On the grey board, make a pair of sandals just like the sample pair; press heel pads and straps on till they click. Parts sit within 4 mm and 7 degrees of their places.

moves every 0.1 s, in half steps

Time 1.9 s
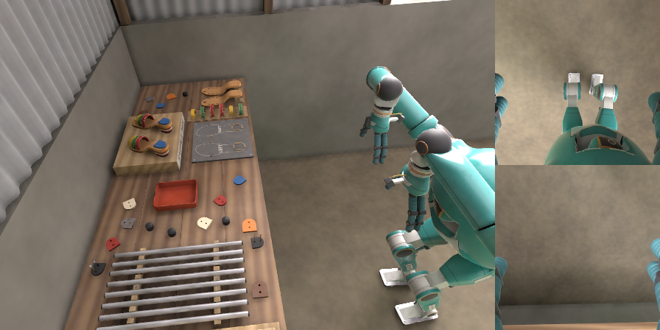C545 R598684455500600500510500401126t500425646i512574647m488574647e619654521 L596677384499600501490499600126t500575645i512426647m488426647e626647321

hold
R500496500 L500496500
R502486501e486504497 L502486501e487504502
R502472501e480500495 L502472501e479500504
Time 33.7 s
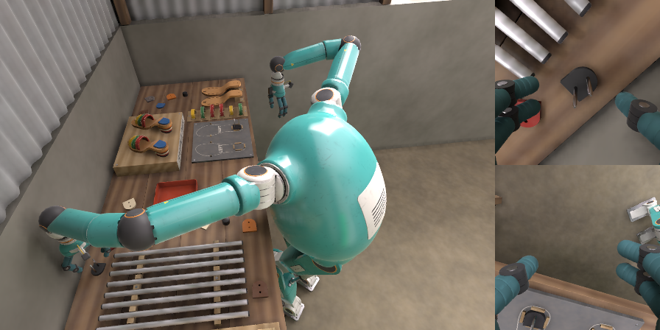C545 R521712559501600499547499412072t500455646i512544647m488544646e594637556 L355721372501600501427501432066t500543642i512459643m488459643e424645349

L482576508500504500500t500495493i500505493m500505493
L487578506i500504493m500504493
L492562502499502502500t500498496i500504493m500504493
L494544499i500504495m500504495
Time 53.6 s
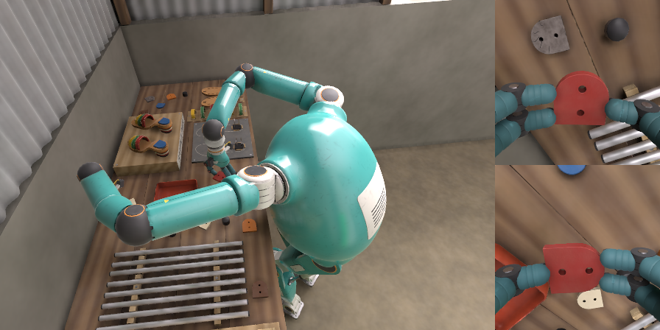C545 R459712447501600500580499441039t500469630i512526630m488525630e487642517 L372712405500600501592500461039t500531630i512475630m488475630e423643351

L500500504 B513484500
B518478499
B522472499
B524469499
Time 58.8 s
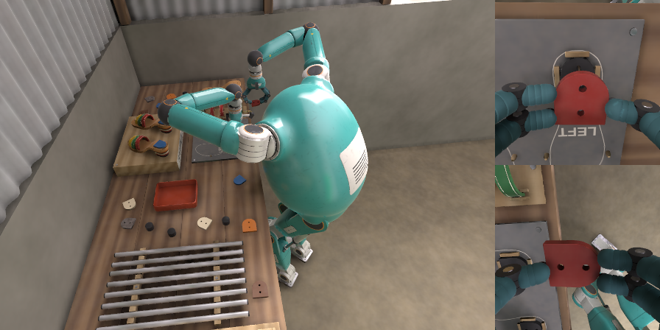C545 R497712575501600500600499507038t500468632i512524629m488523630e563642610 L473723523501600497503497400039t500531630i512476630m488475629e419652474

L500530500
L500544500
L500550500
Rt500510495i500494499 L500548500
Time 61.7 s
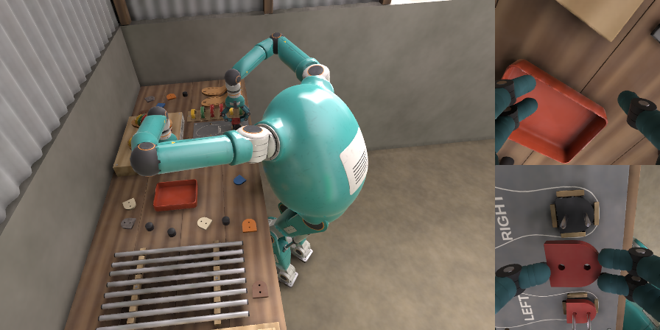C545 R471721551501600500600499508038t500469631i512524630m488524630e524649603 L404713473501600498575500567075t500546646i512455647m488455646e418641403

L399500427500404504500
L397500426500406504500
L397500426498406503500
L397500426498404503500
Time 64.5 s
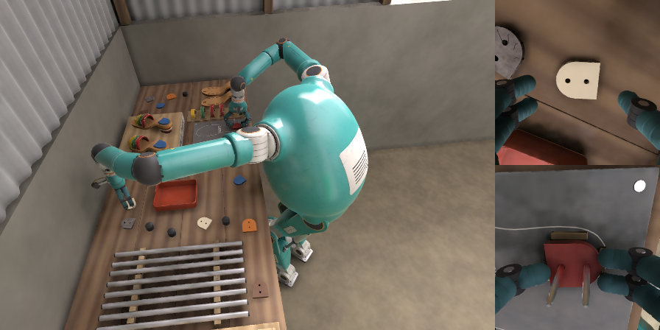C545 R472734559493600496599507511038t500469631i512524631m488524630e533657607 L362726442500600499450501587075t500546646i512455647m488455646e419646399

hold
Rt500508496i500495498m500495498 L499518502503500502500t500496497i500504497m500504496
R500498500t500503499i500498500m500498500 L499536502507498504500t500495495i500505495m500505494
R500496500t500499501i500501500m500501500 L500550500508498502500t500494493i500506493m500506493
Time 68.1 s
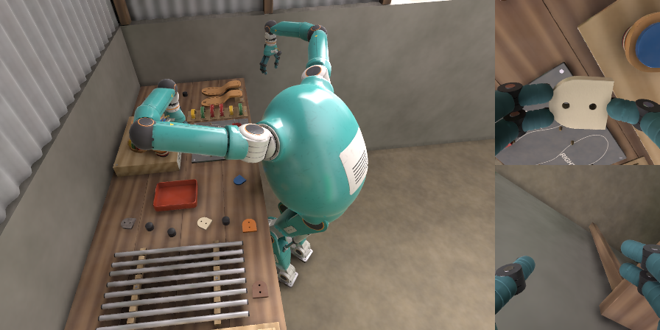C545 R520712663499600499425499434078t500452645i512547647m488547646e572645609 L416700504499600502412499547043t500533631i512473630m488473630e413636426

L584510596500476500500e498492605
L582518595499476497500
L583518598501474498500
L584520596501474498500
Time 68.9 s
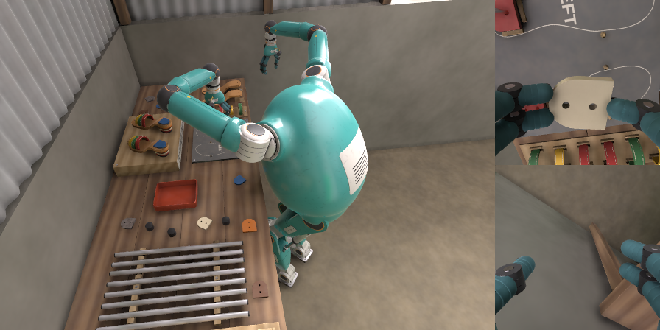C545 R520712663499600499425499434078t500452645i512547647m488547646e572645609 L453708546500600500401500511043t500533631i512473630m488473630e422638475

L582522595503476499500e567514600
L579528591502478501500
L573532583500480500500
L550538558500486500500
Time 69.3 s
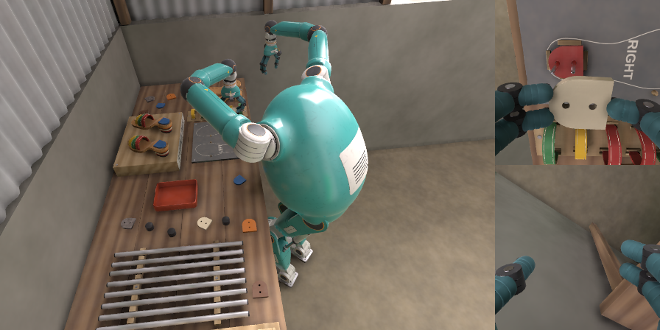C545 R520712663499600499425499434078t500452645i512547647m488547646e572645609 L469715565501600499400501495043t500533631i512473630m488473630e438643496

L526542531502492501500
L507526511503496499500
L501508503
hold
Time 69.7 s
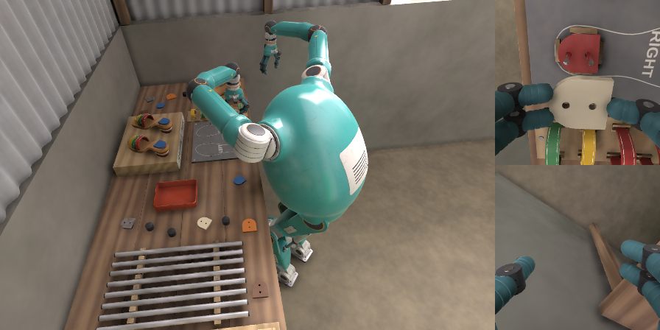C545 R520712663499600499425499434078t500452645i512547647m488547646e572645609 L471719568501600500400501492043t500533631i512473630m488473630e442647500

hold
L503500483499498502500
L504500468498496503500
L505502466497496505500
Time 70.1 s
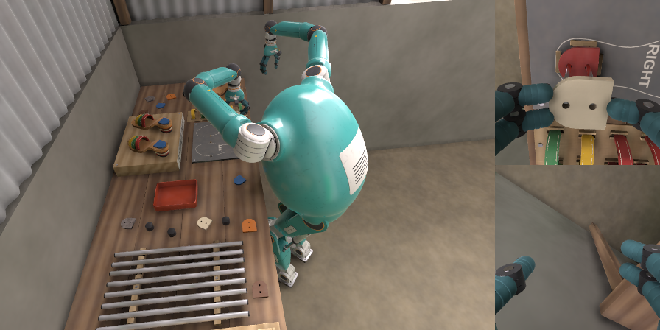C545 R520712663499600499425499434078t500452645i512547647m488547646e572645609 L472720563499600499400499490043t500533631i512473630m488473630e440646498

L504506472497496505500
L503510483
L502512492
L501514498
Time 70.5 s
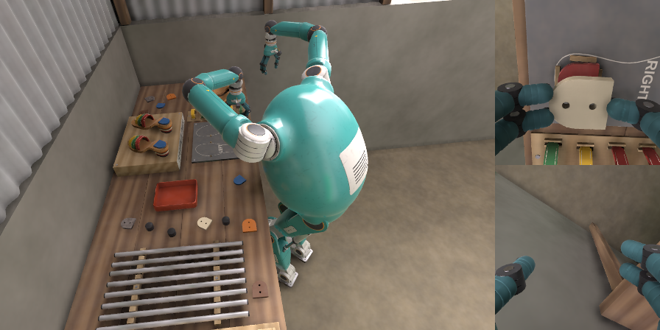C545 R520712663499600499425499434078t500452645i512547647m488547646e572645609 L473722560497600498401497489043t500533631i512473630m488473630e439645497

L500518500
L500528500
L500536500
L500542500
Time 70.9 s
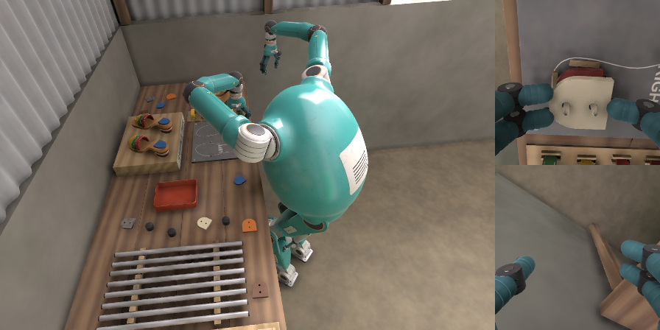C545 R520712663499600499425499434078t500452645i512547647m488547646e572645609 L472728560498600498401497489043t500533631i512473630m488473630e439648498

L500540500
L501524498
L500508500
hold
hold
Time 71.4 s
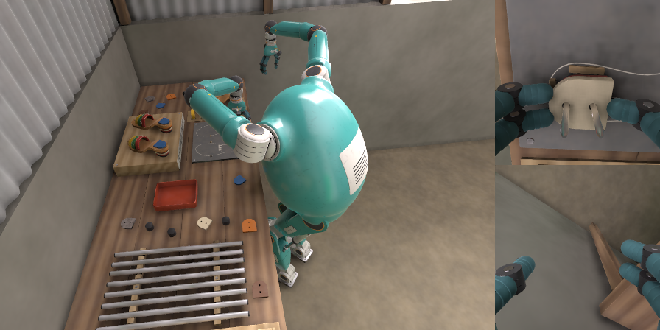C545 R520712663499600499425499434078t500452645i512547647m488547646e572645609 L472733560498600498401497489043t500533631i512473630m488473630e440652499

R498484478 L500500500t500494498i500505498m500504499
R496466454 L500498500t500498500i500502500m500502500
R495450435 L501496498t500501501i500499500m500499500
R495446428 L500490500t500502503i500498500m500498500
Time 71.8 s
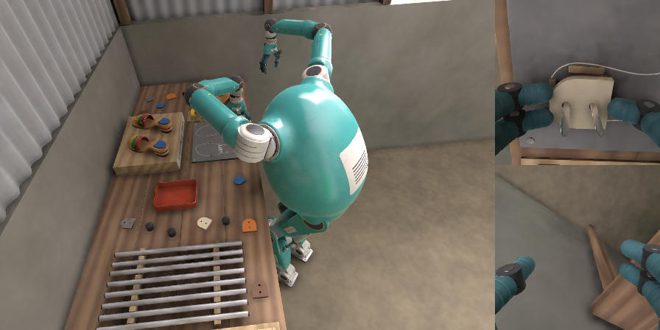C545 R519705655499600499425499434078t500452645i512547647m488547646e578641607 L473732560498600498401497489044t500534631i512472631m488473630e439651499

R495456440 L500464500t500503505i500496500m500496500
R496468459 L500438500t500504506i500496501m500495501
R498484478 L500420500t500509512i500486516m500486516
R499496493500500500500 L499410502t500509510i500488515m500488515
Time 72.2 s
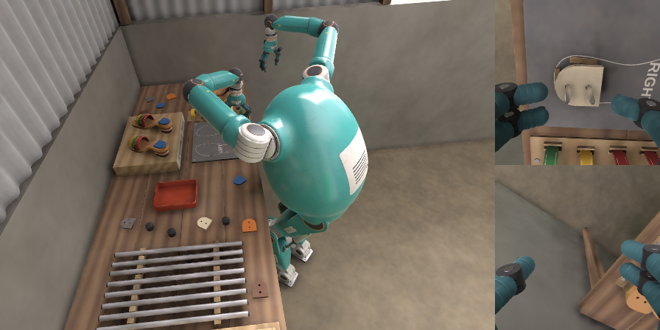C545 R518698645499600499425499434078t500452645i512547647m488547646e583639605 L472720560498600498401497489057t500539639i512466635m488466635e439645497

L499408502t500506506
L500412500i500496504m500496504
L500426500
L500444500i500498501m500498501
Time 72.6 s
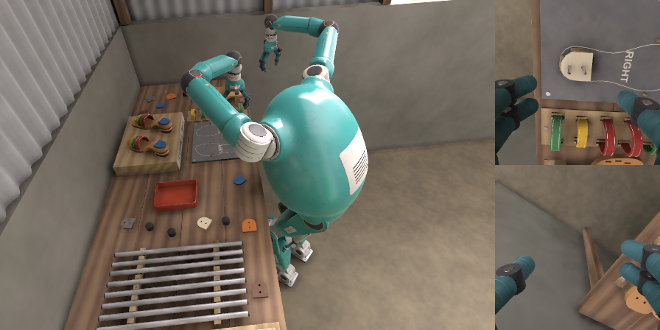C545 R518698645499600500425499434078t500452645i512547647m488547646e583639605 L473702560497600498401497489074t500546646i512455647m488455646e440635495

L500470500t500501499
Lt500501500
L500500500
hold
hold
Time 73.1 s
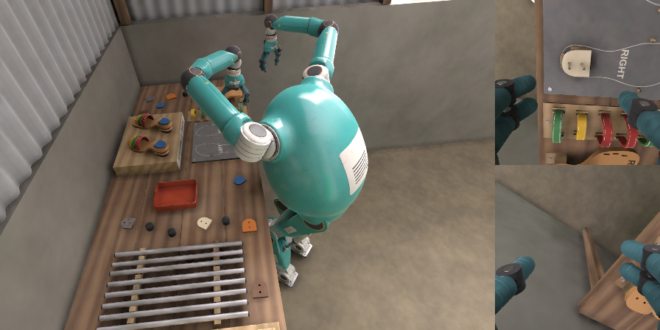C545 R518698645499600499425499434078t500452645i512547647m488547646e583639605 L473698560498600498401497489075t500547645i512455647m488455647e440633494

B501499505
B503496513
R499500502 B505492522
B507488531
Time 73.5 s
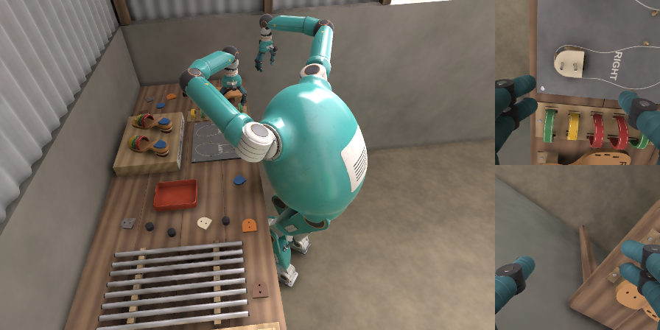C545 R510698646499600500428499431078t500452645i512547647m488547646e578639608 L468698559498600498401497484075t500547645i512455647m488455647e439633493

B509486539
B510483547
B512481554
B514479561
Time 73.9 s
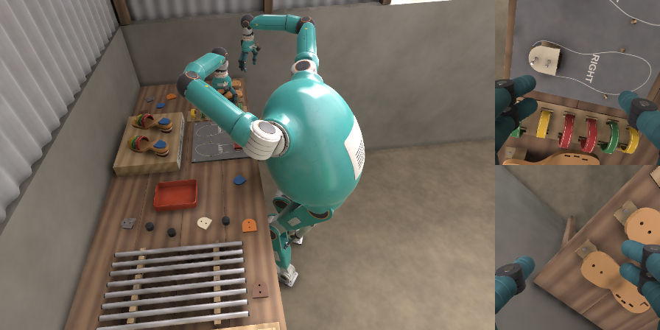C545 R485698649499600499439499421078t500452645i512547647m488547646e559639621 L457698556498600498405497470075t500547645i512455647m488455647e438633487

B516477567
B517475572
B518474575
B519473578
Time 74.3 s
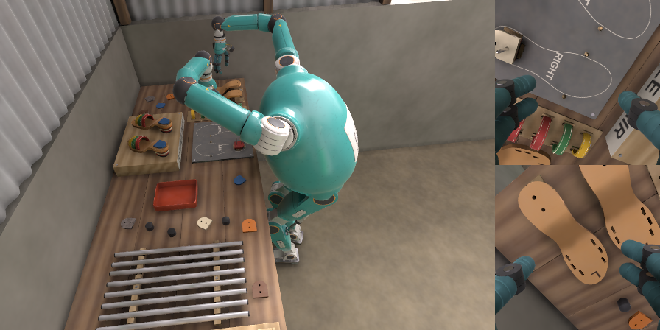C545 R447698646499600499458499409078t500452645i512547647m488547646e527639634 L439698549498600497414497449075t500547645i512455647m488455647e436633477

B519473580
B519472581
B519472581
B519473579
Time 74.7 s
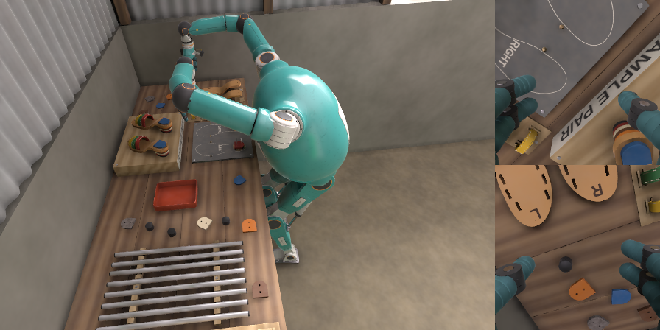C545 R406698632500600499482499402078t500452645i512547647m488547646e487639641 L423698537499600497429497430075t500547645i512455647m488455647e438633467

B519474577
L498500499 B518475574
B516476569
B515478564
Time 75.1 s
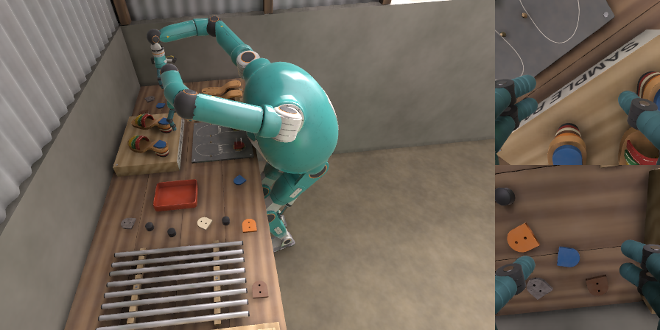C545 R374698612500600499504499400078t500452645i512547647m488547646e449639638 L411698523500600497446497416075t500547645i512455647m488455647e441633457

B513480558
B512482552
B510485544
B508487536
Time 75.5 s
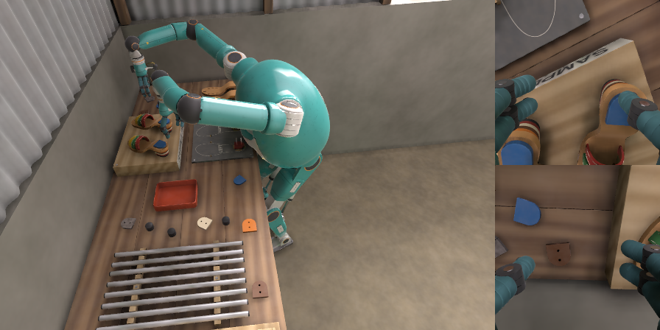C545 R355698594500600499519499402078t500452645i512547647m488547646e424639630 L405698511500600497459497409075t500547645i512455647m488455647e444633451

B506490527
B504493518
B502497509
hold
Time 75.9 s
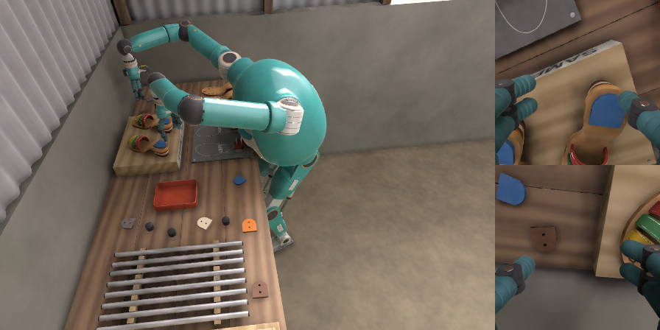C545 R349698588500600499523499403078t500452645i512547647m488547646e415639627 L403698508501600497464497407075t500547645i512455647m488455647e446633449

hold
hold
hold
hold
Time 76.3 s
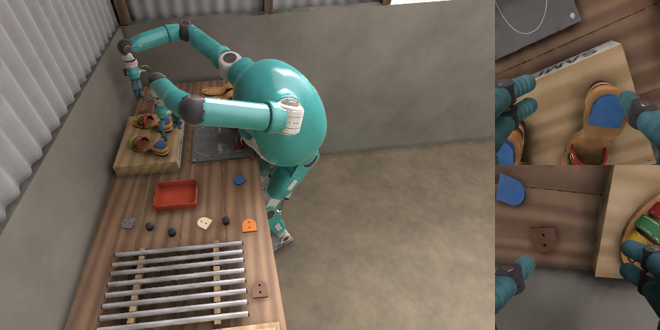C545 R349698588500600499523499403078t500452645i512547647m488547646e415639627 L403698508501600497463497407075t500547645i512455647m488455647e446633449

hold
R498502503t500501500i500499500m500499500 L503500495t500499500i500501500m500501500
R485516519t500503500i500498500m500497500 L512502470t500497500i500502500m500502500
R470536536500502500500t500507500i500495500m500494500 L526506439500502500500t500493500i500505500m500505500
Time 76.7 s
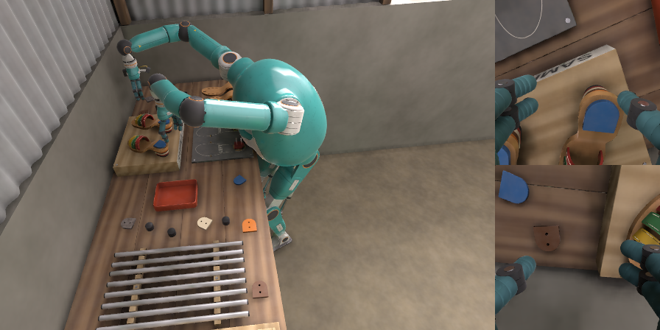C545 R347701591500600499523499403075t500453645i512546647m488546646e415639627 L405698504500600497463497407072t500545645i512456647m488456647e447633446

R457556551t500502500i500498500m500498500 L538508409503504499500t500498500i500502500m500502500
R452570560500502500500t500499500i500501500m500501500 L548510391t500501500i500499500m500499500
R464582546500502500500i500501500 L551514386501504498500i500498500m500498500
R480588528i500501500 L551518386501504498500
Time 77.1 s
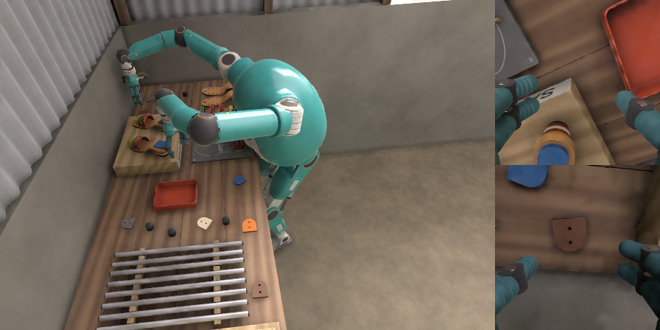C545 R339717601501600499521498402074t500454645i512545647m488545646e410644624 L415701480500600498460498408071t500544645i512456647m488456647e457633424

R488576516 L552520385501504498500
R493554508 L550522384501504498500
R498526503 L549522385501504498500
R499508502 L551522386501504498500e591510430
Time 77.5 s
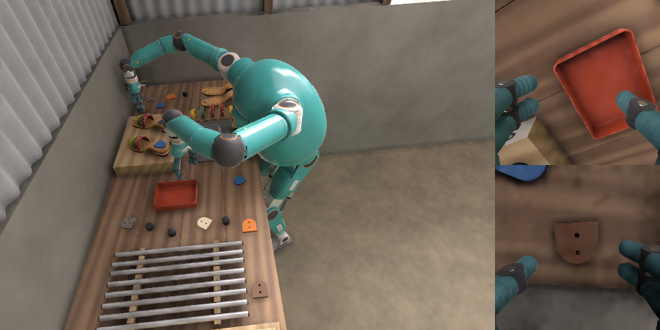C545 R337727603500600499521499402074t500454645i512545647m488545646e408648622 L426706455500600500458500409071t500545645i512456647m488456647e474636403

L551522386e595506439
L550522388501502498500e597510447
L548524387502504501500e599514455
L548532391500504500500e594514464
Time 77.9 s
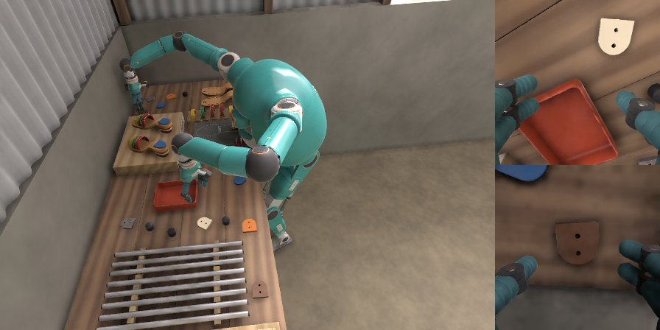C545 R337727603500600499521499402074t500454645i512545647m488545646e408649622 L437711430500600501455501410071t500545645i512456647m488456647e496638391

L542548406500504500500
L533564426
L520566452
L510550474500500500500
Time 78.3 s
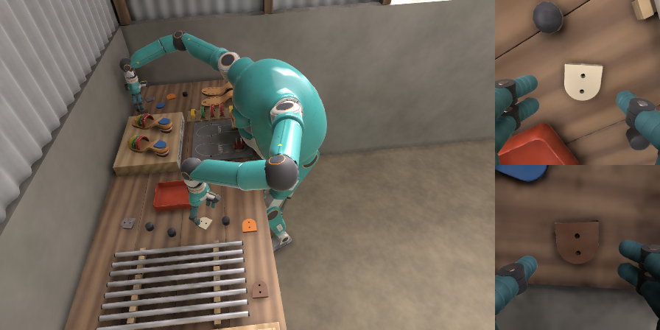C545 R337727603500600499521499402074t500454645i512545647m488545646e408648622 L443724416500600501454501411071t500545645i512456647m488456647e508643387

L504530489
L502510497
hold
hold
R504518500504502500500t500505495i500495495m500495495 L495516502497500501500t500495493i500505493m500505493
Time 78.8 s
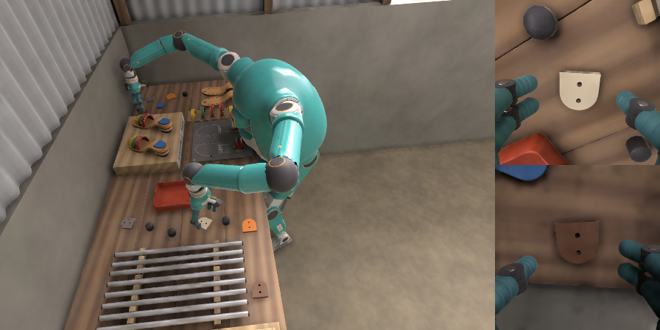C545 R337727603500600499521499402074t500454645i512545647m488545646e408648622 L443726415500600501454501411071t500545645i512456647m488456647e509644387

R507538499508504502500 L487536502494500503500
R505554498506504501500t500506493i500495493m500494493 L487550502494500503500t500496493i500504493m500504493
R504558500504502500500t500505493i500496493m500495493 L492552502495500502500t500497494i500504493m500504493
R503548499i500496493m500495493 L497542501497500501500i500504493m500504493e483514502
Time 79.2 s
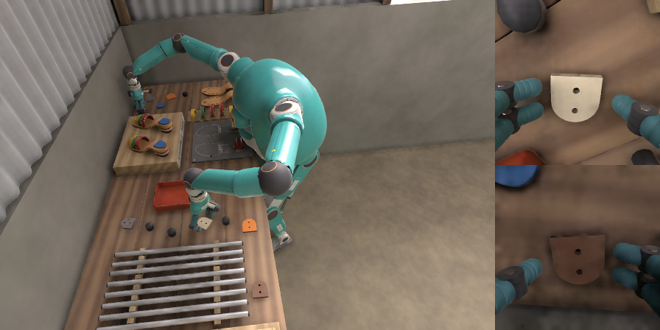C545 R339737603500600504519504402060t500461638i512538639m488538639e407651621 L441736415499600497454496411059t500539637i512463638m488463638e504649387

R500532500t500503496i500495493m500495493 L500530500t500498496i500504493m500505493e490506501
R502522501i500495494m500495494 L500520500t500498498i500505495m500505495
R502522501t500501499i500494497m500495497 L502520501t500497498i500505498m500505498
R501520498t500502498i500495498m500495498 Lt500496497i500505499m500505499
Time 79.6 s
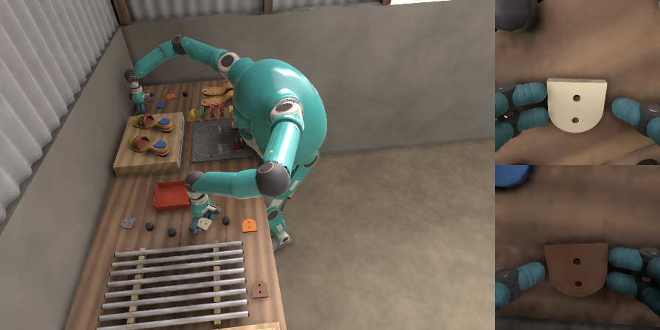C545 R339740604498600504519505402051t500464632i512532631m488531631e406653621 L441739415497600495454495411052t500538632i512469631m488469631e503649387

Rt500503498i500496500 Lt500494498i500505500m500505500
Rt500506498i500495500m500495500 Lt500495499i500505501m500504501
Rt500503500i500496501m500496501 Lt500500501i500504501m500504501
Rt500503502i500499501m500499501 Lt500498501i500500501m500500501
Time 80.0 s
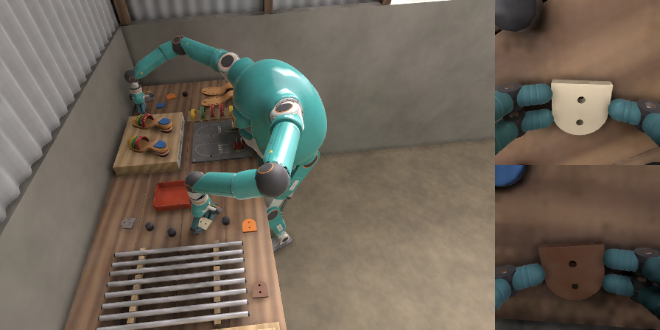C545 R339741603499600503519504402046t500464630i512528629m488527630e406653621 L441739416498600497454496411044t500534630i512473629m488473629e503649387

Rt500507501i500498500m500497500 Lt500495500i500502500m500502500
Rt500510499i500495499m500495499 Lt500491499i500504499m500504499
Li500505499m500506499
Rt500510497i500493498m500493498 Lt500492498i500506499
R501508498i500493499 L502506501
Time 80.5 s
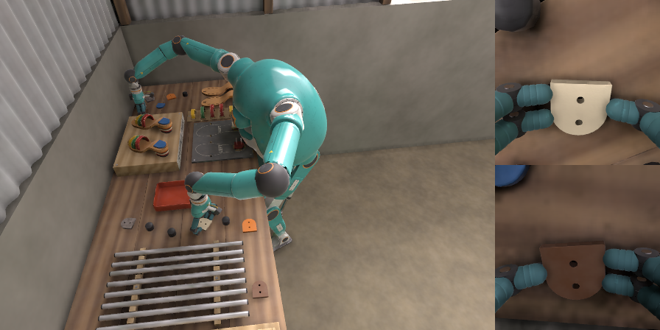C545 R339741603499600504519504402044t500466630i512528629m488527629e406653621 L441739415498600497454496411042t500532630i512473629m488473629e503649387

R501484498 L502486501
R504450498501496498500 L500460500
R505408496500480500500 L498432499
R508386493500462500500e522452515 L501418498
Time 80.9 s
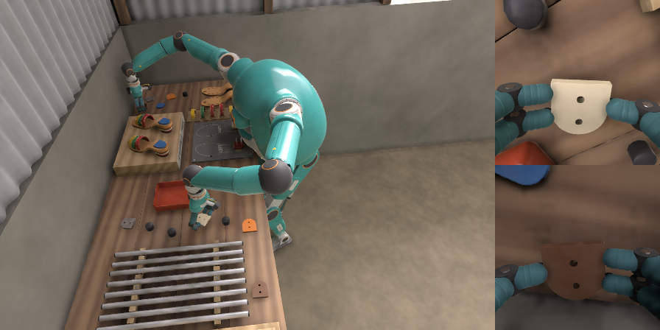C545 R339727603499600504529504404044t500466631i512528630m488527630e408649623 L441729415498600496454496411042t500532630i512473630m488473630e505646387

R513388489499440497500 L500416500
R516402484500422496500 L500422500
R519438483500412496500 L499440502
R519466483500406496500 L497452501
